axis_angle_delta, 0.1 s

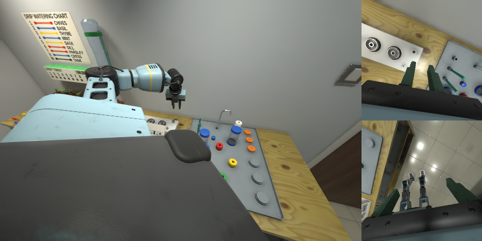R 325 -168 348, 0 0 -100, 0 -100 0, 110. L 358 685 187, 12 21 -97, 87 -49 0, 28. Base. Head 66 39. Camera 115 78 607, 32 71 -63, 91 -41 0

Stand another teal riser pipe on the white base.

right position: 0.0 0.0 0.0
left position: 4.3 -3.2 -0.5; rotation: -0.11 0.06 -0.99 8.6
